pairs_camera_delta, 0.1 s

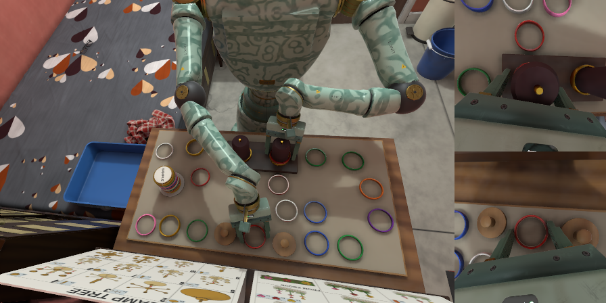R 81 251 723, 19 85 50, -98 21 3, 68. L 178 5 809, -2 78 62, -94 -23 25, 78. Base. Camera 785, -12 -46 -88

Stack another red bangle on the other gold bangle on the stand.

R: position x=+0 y=-1 z=-2 grip=-4 | L: position x=+0 y=-1 z=-1 rotation rx=+0.0 ry=+0.0 rz=+0.1 | base forward=+0 left=+0 turn_left=+0.0
